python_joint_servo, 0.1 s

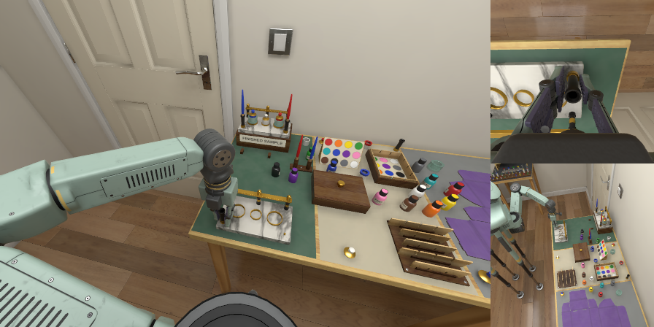R joints -73 108 85 135 74 81 -41, 558 20 49, 0 0 -100, 35 94 0, 24. Torso joints 572. Base. Camera 238 -10 547, 73 -8 -68, -11 -99 0
arm.servo_j([-1.277, 1.885, 1.488, 2.359, 1.288, 1.410, -0.710])
arm.gripper.move(0.024)
torso.move(0.572)
base.move(0.000, 0.000, 0.000)

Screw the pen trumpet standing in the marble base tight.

arm.servo_j([-1.278, 1.902, 1.494, 2.360, 1.279, 1.392, -1.202])
